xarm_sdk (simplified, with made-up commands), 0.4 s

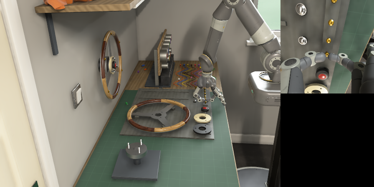R 392 -119 30, 0 0 -100, -100 -7 0, 4, tips 0 -16 158, 30 110 169, 0 12 160, -30 110 169. Base. Camera 473 1546 879, 18 -89 -43, -98 -17 -6
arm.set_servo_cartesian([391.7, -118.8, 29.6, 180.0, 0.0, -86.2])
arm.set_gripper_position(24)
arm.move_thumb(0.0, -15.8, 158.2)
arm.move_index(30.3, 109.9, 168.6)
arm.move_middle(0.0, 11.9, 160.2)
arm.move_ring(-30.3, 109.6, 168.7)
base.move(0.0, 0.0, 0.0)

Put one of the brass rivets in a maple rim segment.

arm.set_servo_cartesian([406.0, -116.9, 61.0, 180.0, 0.0, -86.2])
arm.set_gripper_position(0)
arm.move_thumb(0.0, -9.9, 154.3)
arm.move_index(30.3, 99.0, 174.2)
arm.move_middle(0.0, 2.8, 155.3)
arm.move_ring(-30.3, 98.7, 175.3)
